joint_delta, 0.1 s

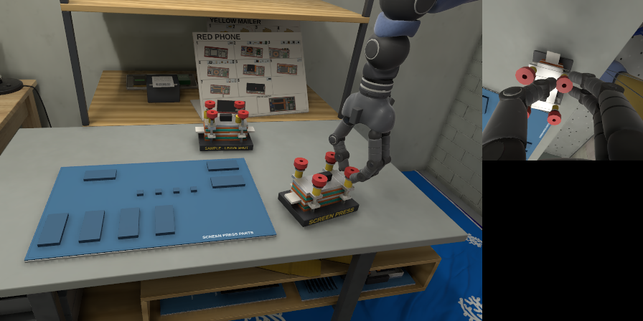R joints 126 56 -129 137 -71 6 -15, 529 -321 119, 0 0 -100, -100 0 0, 19, tips 0 -21 176, 15 19 177, -15 21 177. Torso joints 634. Base. Camera 170 296 522, 66 -54 -52, -60 -80 7

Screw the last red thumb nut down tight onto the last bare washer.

R498501501499499500527485t500528486i500480492m500477491 B500500500
